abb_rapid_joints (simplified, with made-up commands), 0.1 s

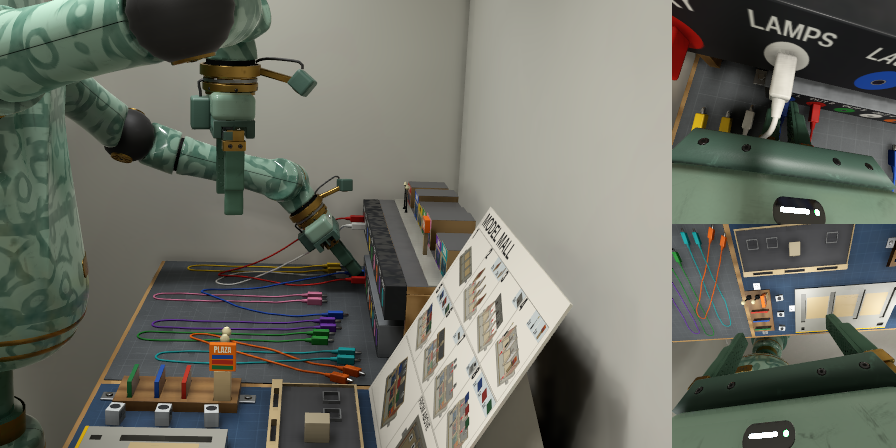R joints 114 49 -98 133 -108 105 -131, 322 -178 300, 0 0 -100, 0 -100 0, 110. L joints 42 47 -46 63 74 -43 7, 607 429 33, 63 -10 -77, -16 -99 -1, 11. Torso joints 414. Base. Camera 221 -1349 539, 19 96 -23, 98 -18 3
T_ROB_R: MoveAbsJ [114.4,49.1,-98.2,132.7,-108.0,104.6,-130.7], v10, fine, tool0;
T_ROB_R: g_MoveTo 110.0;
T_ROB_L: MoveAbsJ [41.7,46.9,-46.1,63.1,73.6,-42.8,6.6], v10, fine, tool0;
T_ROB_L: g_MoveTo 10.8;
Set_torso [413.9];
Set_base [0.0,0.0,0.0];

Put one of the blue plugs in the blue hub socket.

T_ROB_R: MoveAbsJ [114.2,48.9,-98.4,132.1,-108.0,104.5,-131.1], v30, fine, tool0;
T_ROB_L: MoveAbsJ [42.3,45.8,-46.0,61.4,73.3,-42.1,5.7], v80, fine, tool0;
T_ROB_L: g_MoveTo 0.0;
Set_base [0.1,0.0,0.0];
